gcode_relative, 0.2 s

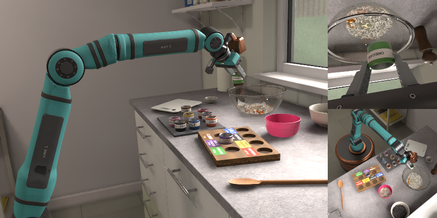R 945 -170 184, 70 6 -71, -8 100 0, 43. Camera -75 -1156 410, 52 81 -25, 83 -56 -7

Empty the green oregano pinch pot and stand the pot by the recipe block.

G91 G1 X0.2 Y-0.5 Z0.2 A0.0 B0.0 C0.0 S35.5
